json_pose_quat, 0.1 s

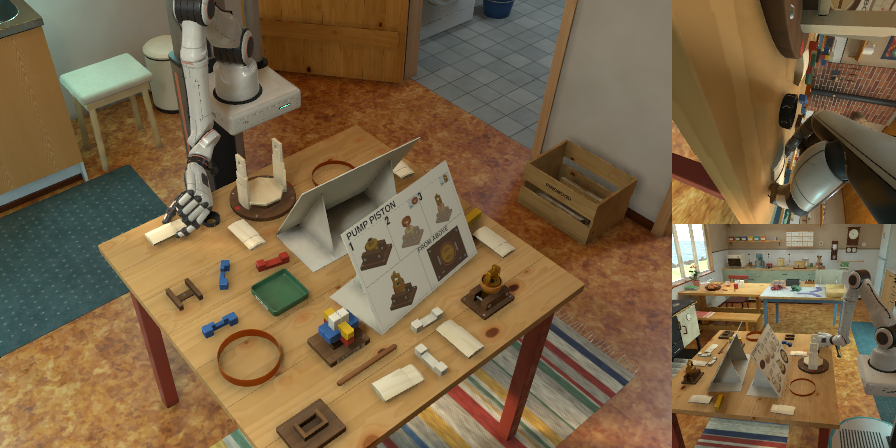R 398 -457 14, 2 -85 -52, 100 2 0, 30, tips 20 31 176, 21 104 178, 9 61 97, -14 57 88, -30 57 79. Base. Camera 1932 -1053 1464, -58 46 -68, 62 78 0
{"arm": {"position": [0.398, -0.457, 0.014], "rotation": [0.350, 0.611, 0.622, -0.343], "gripper": 0.030, "thumb": [0.020, 0.031, 0.176], "index": [0.021, 0.104, 0.178], "middle": [0.009, 0.061, 0.097], "ring": [-0.014, 0.057, 0.088], "little": [-0.030, 0.057, 0.079]}, "base": [0.000, 0.000, 0.000]}

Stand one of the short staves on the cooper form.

{"arm": {"position": [0.397, -0.457, 0.014], "rotation": [0.349, 0.611, 0.622, -0.343], "gripper": 0.016, "thumb": [0.023, 0.061, 0.168], "index": [0.025, 0.073, 0.170], "middle": [0.009, 0.061, 0.093], "ring": [-0.014, 0.058, 0.084], "little": [-0.030, 0.058, 0.076]}}
